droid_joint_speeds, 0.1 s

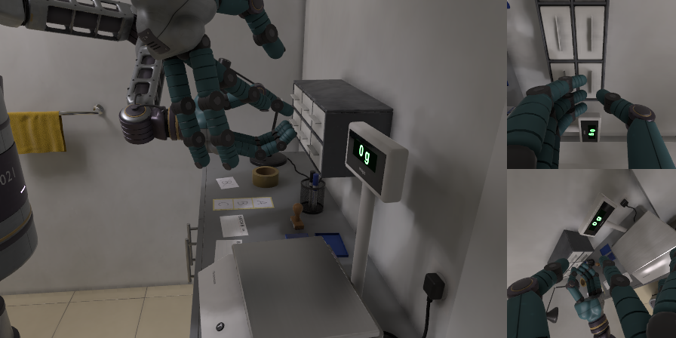R joints 26 14 20 131 139 10 -19, 714 -183 1374, 69 33 -65, -40 -57 -72, 70, tips 0 -67 232, 37 164 206, 0 31 252, -37 164 206. L joints 38 84 40 122 156 92 -66, 802 68 1229, 100 1 0, 0 -1 100, 20, tips 0 26 232, 37 -23 234, 0 -23 234, -37 -23 234. Torso joints 366. Camera 644 -844 1484, 9 92 -38, 100 -9 0

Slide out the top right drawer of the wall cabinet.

[0.00, 0.00, 0.00, 0.00, 0.00, 0.00, 0.00, 0.65, 0.000, 0.000, 0.000, 0.000, 0.000, 0.000, 0.000, 0.000, 0.000, 0.000, 0.000, 0.000, 0.00, 0.00, 0.00, 0.00, 0.00, 0.00, 0.00, 0.90, 0.000, 0.000, 0.000, 0.000, 0.000, 0.000, 0.000, 0.000, 0.000, 0.000, 0.000, 0.000, 0.000]
